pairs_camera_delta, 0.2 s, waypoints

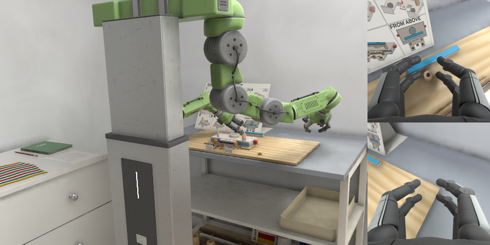R 603 20 1633, 10 46 88, 99 -2 -10, 31, tips 18 -24 147, 18 23 147, -18 23 146, -18 -23 147. L 295 27 1861, 73 53 43, 41 17 -90, 31, tips 19 24 146, 18 -24 147, -18 -23 147, -18 24 146. Base. Camera 485, -5 -98 -21

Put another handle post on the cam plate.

R: position x=+0 y=+0 z=+0 grip=-1 thumb thumb_x=+0 thumb_y=+0 thumb_z=+0 index index_x=+0 index_y=+0 index_z=+0 middle middle_x=+0 middle_y=+0 middle_z=+0 ring ring_x=+0 ring_y=+0 ring_z=+0 | L: position x=+0 y=+10 z=+1 rotation rx=+0.0 ry=+0.0 rz=+0.0 grip=+1 thumb thumb_x=+0 thumb_y=+0 thumb_z=+0 index index_x=+0 index_y=+0 index_z=+0 middle middle_x=+0 middle_y=-1 middle_z=+0 ring ring_x=+0 ring_y=+0 ring_z=+0 | base forward=+0 left=+0 turn_left=+0.0
